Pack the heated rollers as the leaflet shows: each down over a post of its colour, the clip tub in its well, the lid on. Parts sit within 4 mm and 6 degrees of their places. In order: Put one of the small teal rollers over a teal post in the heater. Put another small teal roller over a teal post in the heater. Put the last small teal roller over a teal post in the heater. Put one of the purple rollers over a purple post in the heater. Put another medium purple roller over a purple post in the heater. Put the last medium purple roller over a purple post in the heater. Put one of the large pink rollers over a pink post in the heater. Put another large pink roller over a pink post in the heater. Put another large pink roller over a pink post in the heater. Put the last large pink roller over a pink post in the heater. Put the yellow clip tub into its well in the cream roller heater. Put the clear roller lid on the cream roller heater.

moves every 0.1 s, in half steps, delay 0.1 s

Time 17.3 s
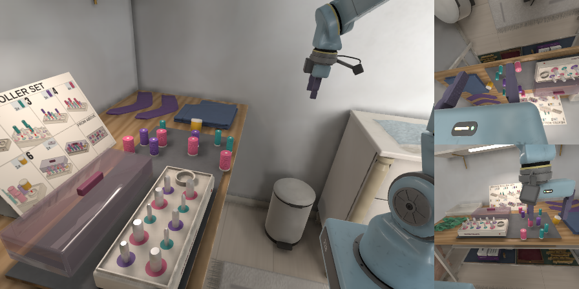C530 R574557427500600500481500402072e599471356

hold
B505500500
B516500500
B526500500
B526500500
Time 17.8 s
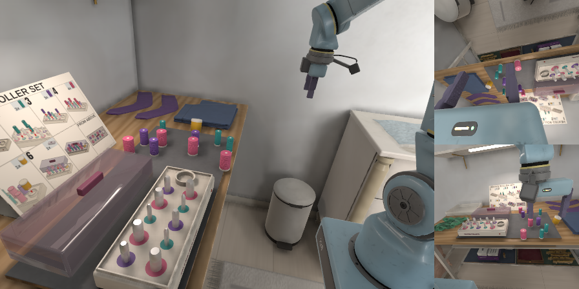C530 R570556428500600500481500402072e596471357

hold
hold
hold
hold
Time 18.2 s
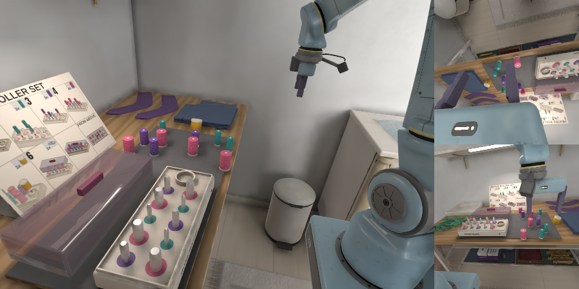C530 R565556429500600500481500402072e589471358

hold
hold
R483514513500510500470
R465528526500520500500
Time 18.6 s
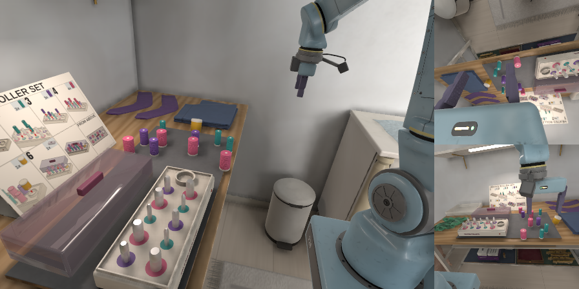C530 R565557429500600500480500402072e590471358

R450542537500528500500
R444546541500534500500
R438550545500536500500
R438552547500536500500
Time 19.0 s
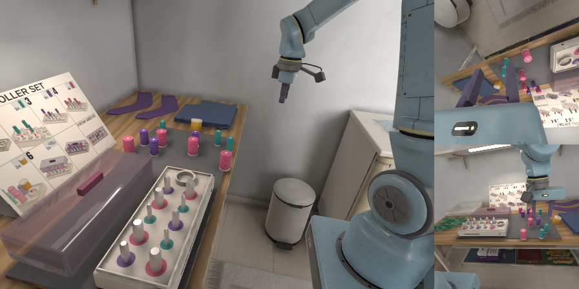C530 R554566437500600499459499409042e584475370

R438550545500536500500
R438550547502536500500
R436552547502538502500
R436552545500538502500
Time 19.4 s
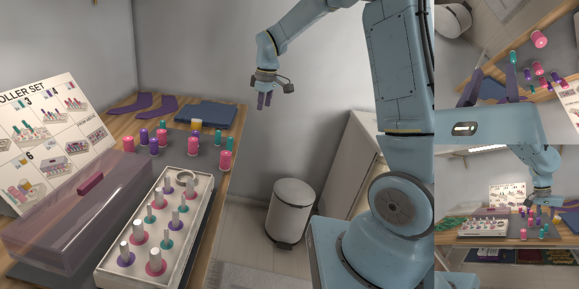C530 R540577448500600500435500424042e574483383

R438550545500536500500
R438550545500536500500
R438552545500536500500
R438552547502536500500
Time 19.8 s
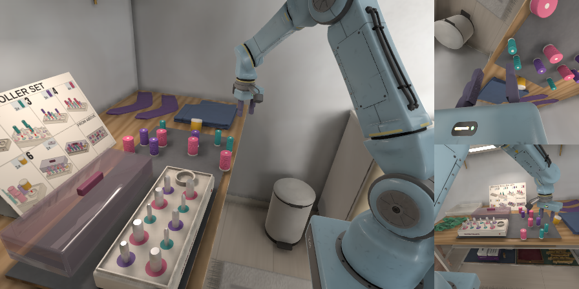C530 R526589457500600499417500445042e562494394

R438550547502536500500
R438550545500536500500
R442548543500534502500
R450542537500530502500
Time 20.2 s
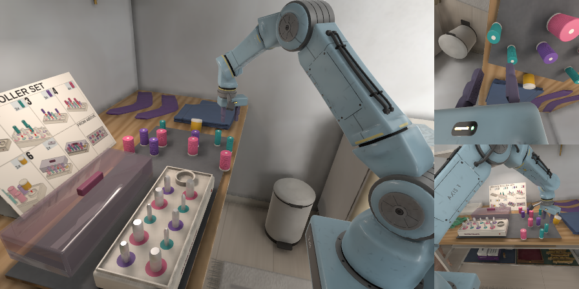C530 R514599466500600500406500466042e549509403

R463530526500522500500
R477518517502514500500
R488508509
hold
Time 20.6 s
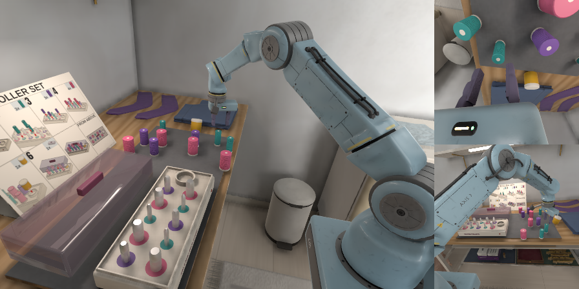C530 R506606472500600500401500483042e542520407

hold
hold
hold
R502518498
R504536496
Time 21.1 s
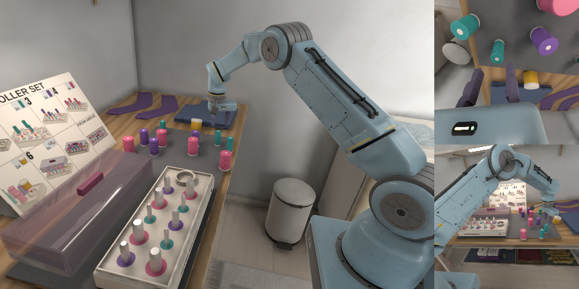C530 R505606473500600500401500483042e542520408

R504544498498500500500
R504540500
R504534502
R504524500
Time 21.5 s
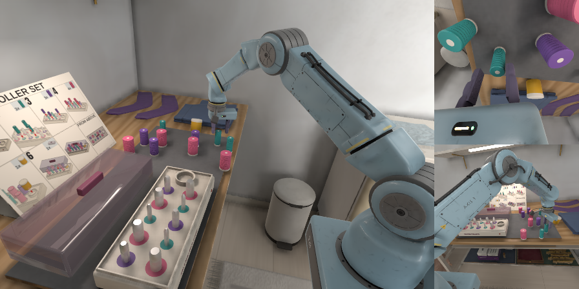C530 R506615472500600500401500483042e542524409

R504512500
hold
R500500500
hold
R500500500500500500460
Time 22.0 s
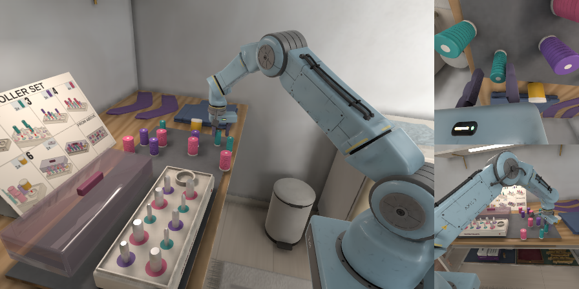C530 R507618472500600500401500483042e541525410

R500500500500500500460
R500500500500500500460
R500500500500500500467
hold
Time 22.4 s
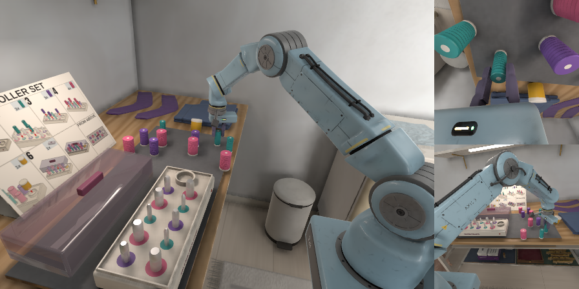C530 R507618472500600500401500483024e541525410

hold
hold
hold
R500474500
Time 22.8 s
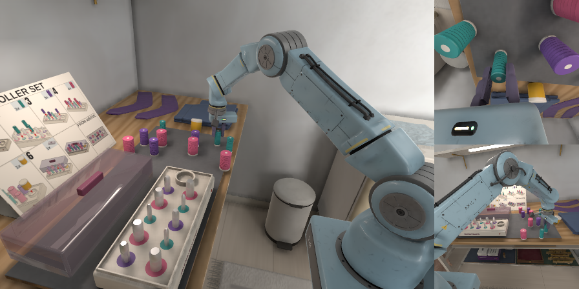C530 R507618472500600500401500483024e541525410

R500446496500502500500
R497428482500506500500
R492430462500512500500
R487448437500522500500
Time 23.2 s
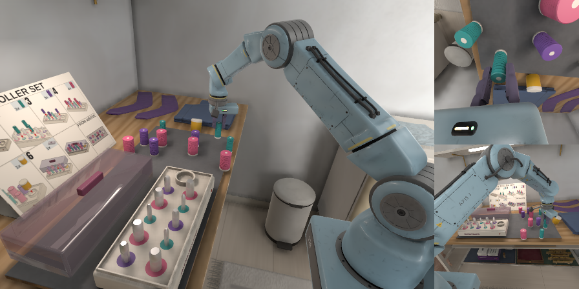C530 R507608471500600500401500486024e542519407

R482468413500530498500
R479482401500534498500
R479484399500534500500
R481484401500534500500
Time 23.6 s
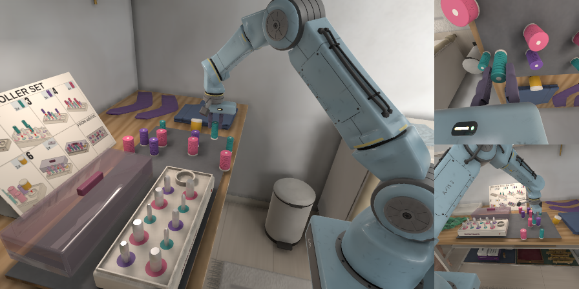C530 R502599451500600500400500510024e540506393

R481484399498534500500
R479484399498534500500
R481484401500536500500
R481484401500534498500
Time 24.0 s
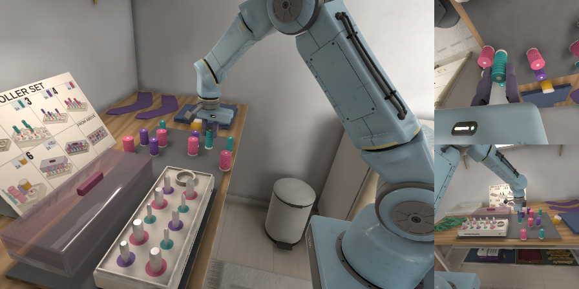C530 R498596429500600500406499535023e538497377

R479484399500534498500e501472434
R479484401500534500500e505474436
R481484403498534500500
R479484401498534500500
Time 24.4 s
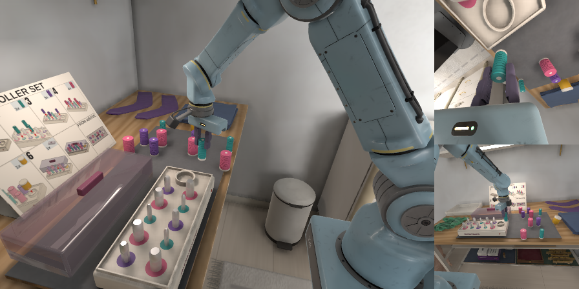C530 R494592407500600500419500558023e538490361

R479484401500534500500
R481484401500534500500
R481484403500534500500
R482488413500532500500
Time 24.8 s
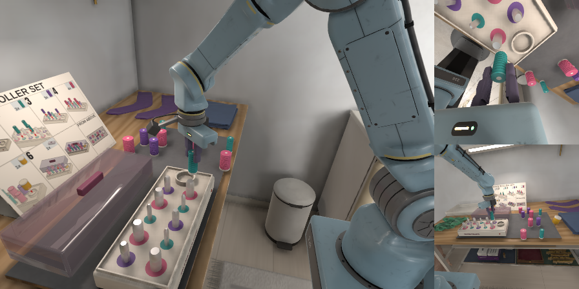C530 R489588385500600500437500578023e540486346

R484494425500526500500
R490508452500516500500
R495518478498508500500
R500516494
